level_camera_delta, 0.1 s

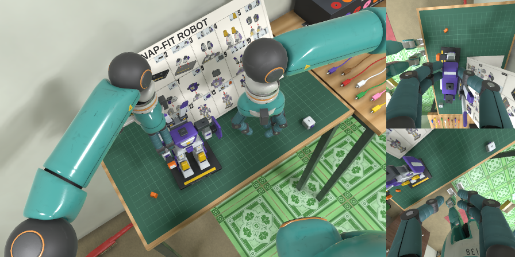R 68 660 344, 1 100 -1, 100 -1 5, 25, tips 0 -21 145, 12 21 147, -12 20 146. L -157 666 340, 1 100 -3, -44 3 90, 25, tips 0 20 146, 12 -22 146, -12 -21 147. Base. Camera 898, -11 88 47, 99 12 0

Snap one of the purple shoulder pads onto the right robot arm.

R500500500500500500501t500500500i500500500m500500500 L500506500500500500485t500490497i500506499m500509498
